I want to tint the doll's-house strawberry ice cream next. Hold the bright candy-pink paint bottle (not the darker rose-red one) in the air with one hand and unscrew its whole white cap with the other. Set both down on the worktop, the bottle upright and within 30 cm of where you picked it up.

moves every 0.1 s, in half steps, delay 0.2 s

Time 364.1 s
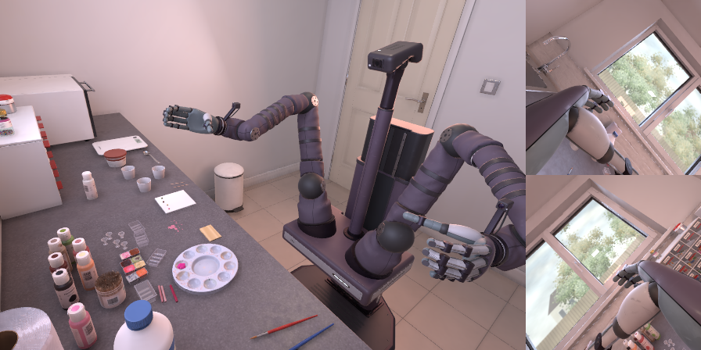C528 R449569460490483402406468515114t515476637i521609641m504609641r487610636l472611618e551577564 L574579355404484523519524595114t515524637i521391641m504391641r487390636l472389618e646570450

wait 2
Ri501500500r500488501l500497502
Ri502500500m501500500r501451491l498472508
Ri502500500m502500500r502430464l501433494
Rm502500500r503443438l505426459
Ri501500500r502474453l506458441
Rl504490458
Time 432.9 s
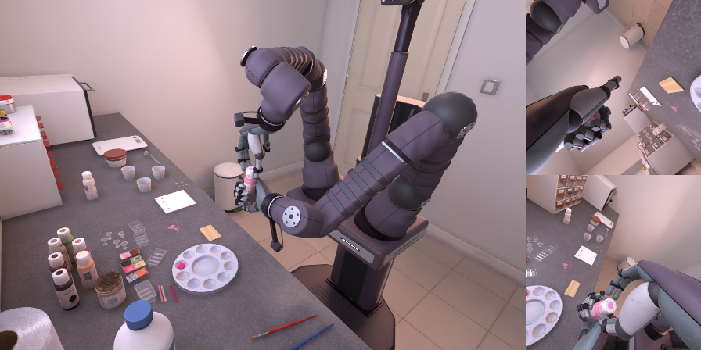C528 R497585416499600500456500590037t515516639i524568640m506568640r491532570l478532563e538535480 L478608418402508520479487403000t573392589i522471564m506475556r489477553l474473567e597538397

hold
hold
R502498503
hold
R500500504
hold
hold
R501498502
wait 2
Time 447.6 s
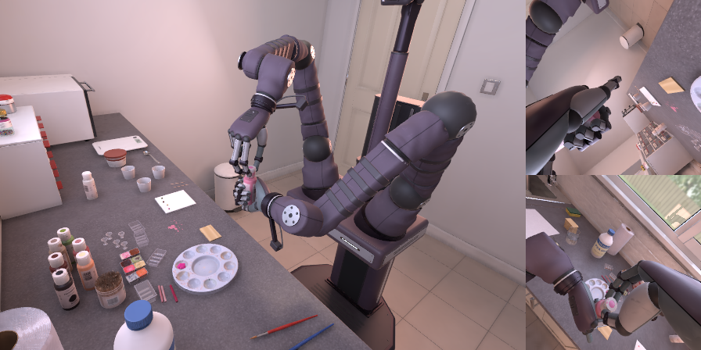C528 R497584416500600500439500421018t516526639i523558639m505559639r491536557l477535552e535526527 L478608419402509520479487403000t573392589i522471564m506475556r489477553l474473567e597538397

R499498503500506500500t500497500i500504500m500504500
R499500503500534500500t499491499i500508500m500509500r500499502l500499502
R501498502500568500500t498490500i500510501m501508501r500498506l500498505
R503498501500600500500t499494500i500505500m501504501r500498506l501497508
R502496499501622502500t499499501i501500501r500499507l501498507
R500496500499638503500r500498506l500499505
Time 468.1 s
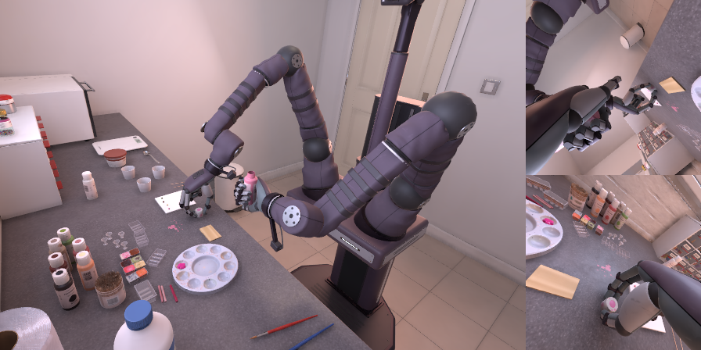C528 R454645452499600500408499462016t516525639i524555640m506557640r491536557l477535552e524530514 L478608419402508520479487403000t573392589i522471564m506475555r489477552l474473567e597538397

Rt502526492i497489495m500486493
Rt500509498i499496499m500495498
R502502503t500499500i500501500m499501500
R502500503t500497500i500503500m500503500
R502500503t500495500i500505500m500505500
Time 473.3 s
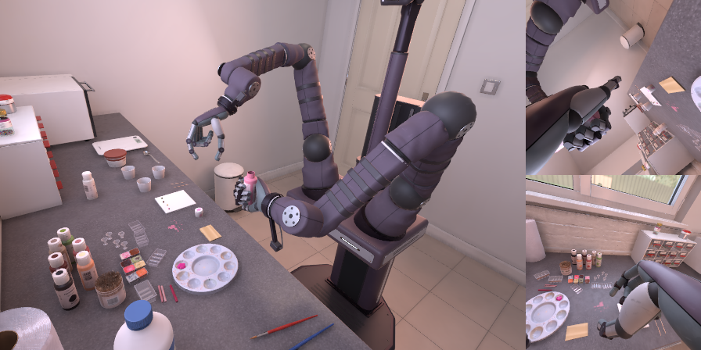C528 R465588447500589454401494489026t515512640i515570641m506535580r491532570l478532562e541530554 L478608419402508520479487403000t573392589i522471564m506475555r489477552l474473567e597538397

R570444469472516496500t500503499i500503500r500500501l500500501
R574454464469516495500m500500501r500500501
R578464459469518495500
R580476454469518495500l500500499
R579490449471516494500
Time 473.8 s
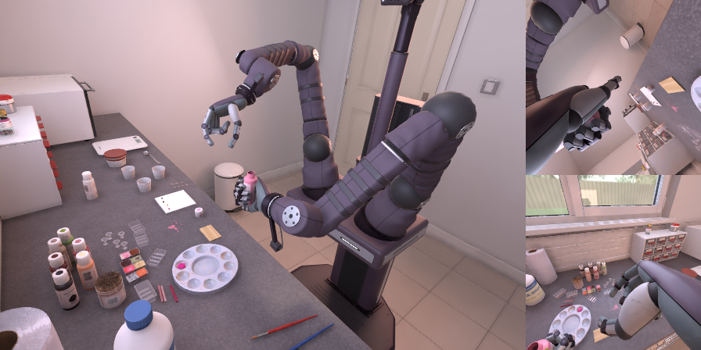C528 R478576440496578437400496502022t515514639i516569640m507535580r491532570l478532563e545532559 L478608419402508520479487403000t573392589i522471564m506475555r489477552l474473567e597538397

R576504444475514497500
R571518440480510498500
R561530439487506498500
R549538442
R534538451
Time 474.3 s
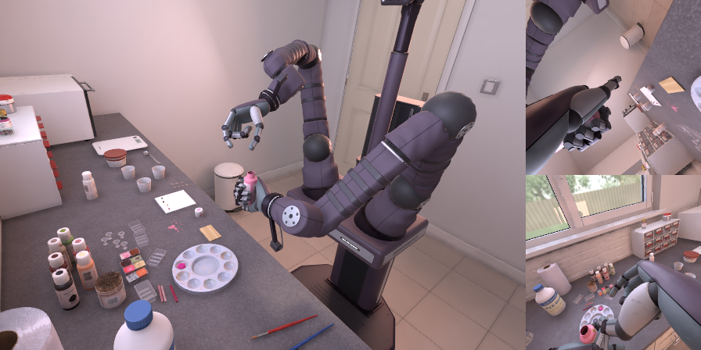C528 R492575429490566425401499512022t515514639i516569640m507535580r491532570l478532562e546530554 L478608419402508520479487403000t573392589i522471564m506475555r489477552l474473567e597538397

R524532462
R513522478
R508510490
hold
R503500501
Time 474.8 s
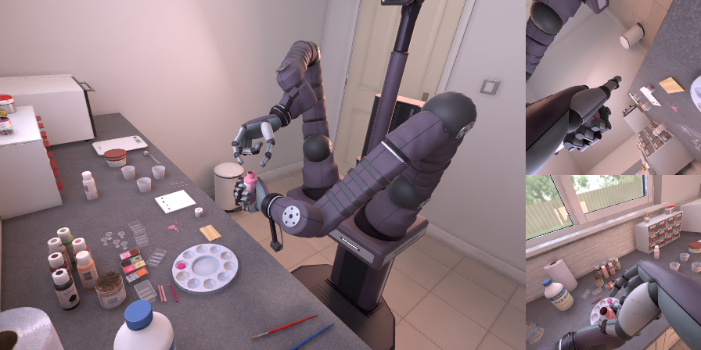C528 R497582420490564424401500513022t515514639i516569640m507535580r491532570l478532562e543527547 L478608418402508520479487403000t573392589i522471564m506475555r489477552l474473567e597538397

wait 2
R501506497
R500514493t500508500i500493499m500500499r500500499l500500499
R500520488t500502500i500498500m499500500r500501500l500500501
R502522487t500511499i500490498m500500498r500500498l500500499
R502522487t500498501i500502501m500500501r500500501l500500501
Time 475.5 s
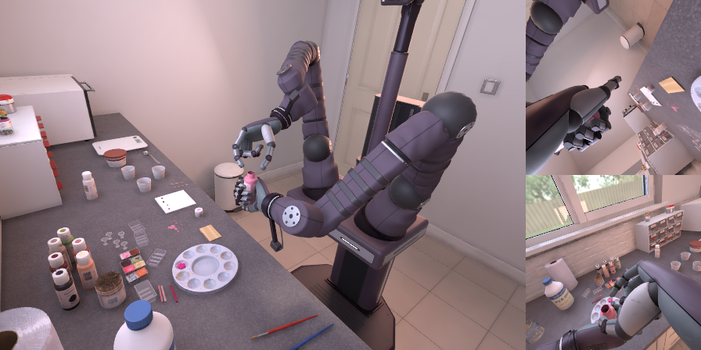C528 R497583419490564424401500513017t515518639i515565640m507535580r491532570l478532562e543527545 L478608419402508520479487403000t573392589i522471564m506475555r489477552l474473567e597538397

R503520489t500497501m500500501r500500501
R502512492r500500501
hold
R502502499
hold
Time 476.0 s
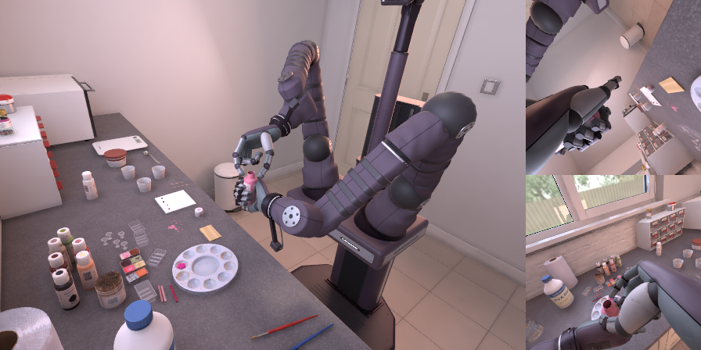C528 R497587417490564424401500513018t515517640i515566641m506535580r491532570l478532563e541526542 L478608419402508520479487403000t573392589i522471564m506475555r489477552l474473567e597538397

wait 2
Rt500507500i500494500
Ri500488500
Rt500507500
Rt500505500
Rt500505499i500500499
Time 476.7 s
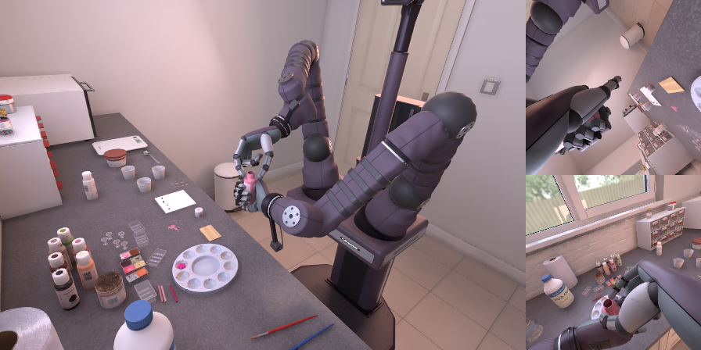C528 R497588417490564424401500513009t515523640i515559641m506535580r491532570l478532563e541526542 L478608419402508520479487403000t573392589i522471564m506475555r489477552l474473567e597538397

Rt500503499i500494498m500500499l500500499
Rt500506498i500490496m500500497r500500497l500501497
Rt500507498i501488496m500500496r500500496
Rt501508498m500500496l500500497
Rt501509498i502488496m500500496r500501496l500501497
Rt501510497i501487495m500500496l500501497
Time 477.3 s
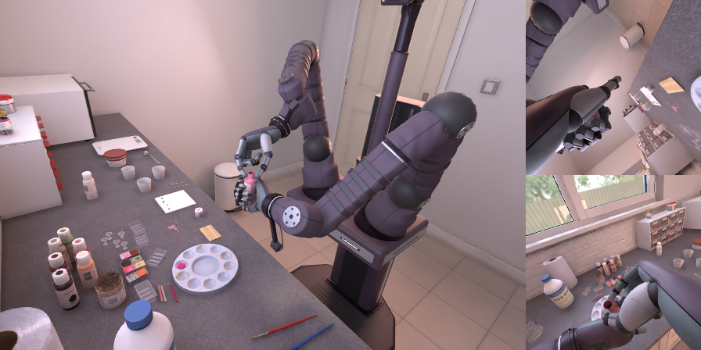C528 R497587417490564424401500513004t515527639i515557641m506535577r491532567l478532560e541526541 L478608419402508520479487403000t573392589i522471564m506475555r489477552l474473567e597538397

Rt501511497i501486495r500501497l500501497
Rt501512497i501485494m500501497r500501498
Rt501513497i502484494
Rt502514496i503483493r500501499
hold
Rt502516495i502482492m500501498r500501498l500501499
